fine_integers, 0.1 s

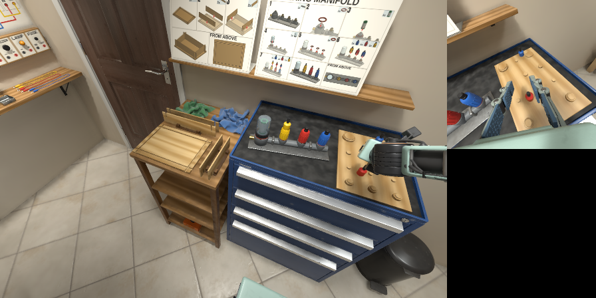R 603 -123 121, 76 -23 -61, -29 -96 0, 44. Base. Camera -6 167 608, 63 28 -72, 40 -92 0
60305,-12254,12055,26768,-4041,13249,4355,0,0,0

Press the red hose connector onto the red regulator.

60349,-13108,9955,26586,-4206,13238,4355,3,-13,0
